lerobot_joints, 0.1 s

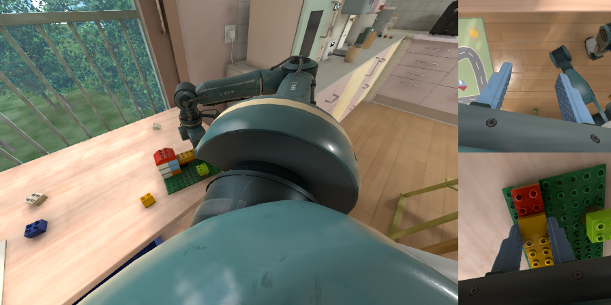R joints 77 99 -85 125 -93 83 -21, 295 -421 48, -1 0 -100, -75 67 0, 30. L joints 123 48 -102 112 114 -93 22, 391 188 220, 1 0 -100, -66 -75 0, 54. Torso joints 251. Base. Head -71 45. Camera 54 -75 442, 23 -67 -70, -95 -32 0
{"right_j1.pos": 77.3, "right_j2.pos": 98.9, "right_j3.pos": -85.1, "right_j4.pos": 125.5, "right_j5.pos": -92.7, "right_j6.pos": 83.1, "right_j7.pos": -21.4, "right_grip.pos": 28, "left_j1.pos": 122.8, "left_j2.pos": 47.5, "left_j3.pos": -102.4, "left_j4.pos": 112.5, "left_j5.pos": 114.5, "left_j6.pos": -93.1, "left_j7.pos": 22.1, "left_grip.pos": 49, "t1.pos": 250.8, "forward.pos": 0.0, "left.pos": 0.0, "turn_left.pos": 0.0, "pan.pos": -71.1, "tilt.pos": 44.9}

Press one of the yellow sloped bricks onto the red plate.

{"right_j1.pos": 77.2, "right_j2.pos": 99.2, "right_j3.pos": -84.7, "right_j4.pos": 126.1, "right_j5.pos": -92.7, "right_j6.pos": 83.1, "right_j7.pos": -21.0, "right_grip.pos": 41, "left_j1.pos": 123.0, "left_j2.pos": 47.6, "left_j3.pos": -102.3, "left_j4.pos": 112.4, "left_j5.pos": 114.7, "left_j6.pos": -93.4, "left_j7.pos": 22.0, "left_grip.pos": 49, "t1.pos": 249.7, "forward.pos": 0.1, "left.pos": 0.1, "turn_left.pos": 0.0, "pan.pos": -71.0, "tilt.pos": 44.9}
